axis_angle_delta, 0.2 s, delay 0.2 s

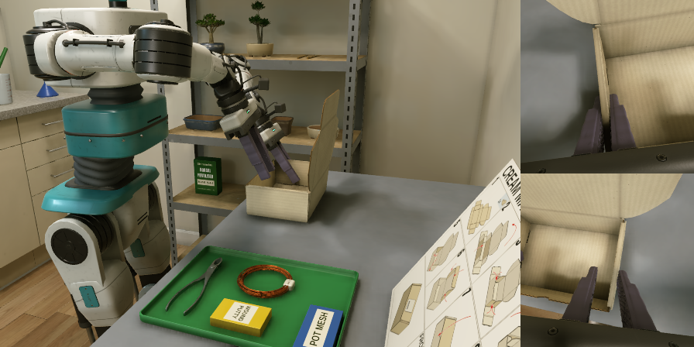R 437 -41 124, 40 10 -91, -9 -98 -15, 30. L 481 182 32, 57 -8 -82, -13 -99 0, 9. Base. Camera 626 -1027 454, -19 93 -32, 98 20 -1

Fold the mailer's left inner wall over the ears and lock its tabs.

right position: 4.2 5.7 1.2; rotation: 0.67 0.72 0.18 15.2; gripper: 0.0
left position: 1.2 -2.3 0.0; rotation: -0.89 -0.45 -0.01 0.2; gripper: 0.4
